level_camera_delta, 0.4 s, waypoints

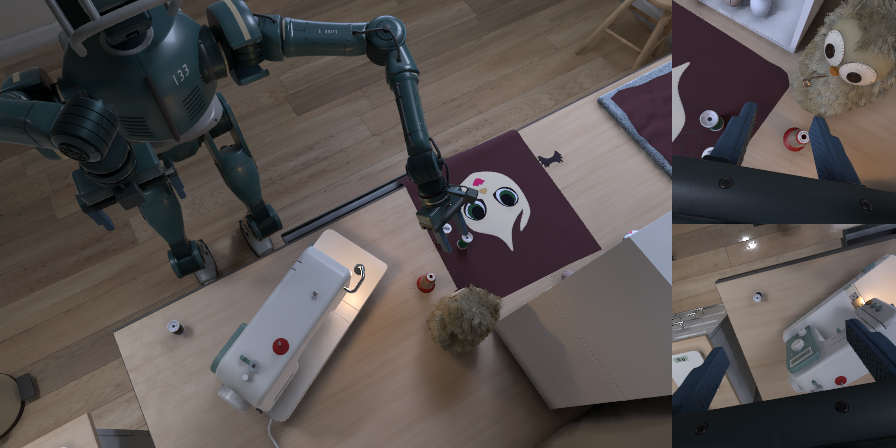R -288 692 338, 0 100 0, 87 0 49, 110. L 306 1007 418, 46 76 -46, -69 -2 -72, 50. Camera 1208, 3 91 41, 100 -3 0

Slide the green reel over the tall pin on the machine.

R500500500 L564622565502474501500
